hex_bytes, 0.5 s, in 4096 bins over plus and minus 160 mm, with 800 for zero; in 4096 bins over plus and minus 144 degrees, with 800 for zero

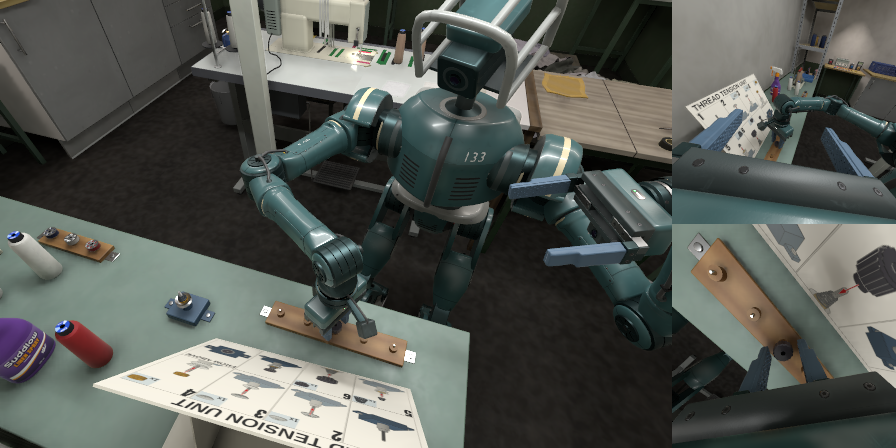R 12 624 301, 0 100 0, -69 0 -73, 38. L 259 309 292, -98 20 1, 2 7 100, 110. Base. Camera 1509, 2 74 67, 100 -2 0

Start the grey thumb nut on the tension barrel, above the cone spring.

8027F98047FC7FF800CD2800800800800800800000800800800
